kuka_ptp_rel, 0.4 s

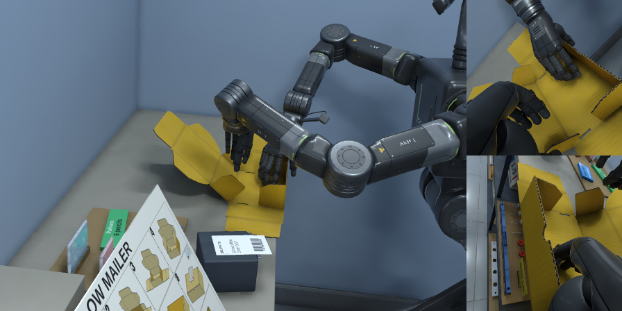R joints 105 37 -125 109 85 -26 21, 430 -63 841, -13 3 -99, 56 83 -5, 92, tips 16 -5 124, 21 102 125, 4 102 125, -13 103 122, -28 101 104. L joints 75 25 -52 67 94 -91 -64, 553 106 944, 5 -1 -100, 18 98 0, 43, tips 15 -18 124, 21 -76 125, 4 -76 125, -12 -77 122, -28 -78 110. Torso joints 263. Base. Camera 514 1469 1502, 4 -93 -37, -99 -8 8

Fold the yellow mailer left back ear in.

R: PTP_REL {A1 -0.06, A2 -0.01, A3 0.04, A4 -0.11, A5 0.16, A6 -0.01, A7 -0.19}
R: GRIP(87.6)
R: SET_middle({middle_x -0.4, middle_y 0.2, middle_z 1.1})
L: PTP_REL {A1 -3.02, A2 -1.64, A3 -0.80, A4 -3.47, A5 -1.42, A6 2.07, A7 -3.63}
L: GRIP(41.3)
L: SET_thumb({thumb_x -0.1, thumb_y -1.8, thumb_z 0.0})
L: SET_middle({middle_x 0.0, middle_y 1.1, middle_z 0.0})
L: SET_ring({ring_x 0.0, ring_y 2.1, ring_z 0.0})
L: SET_little({little_x 0.0, little_y 1.2, little_z 0.0})
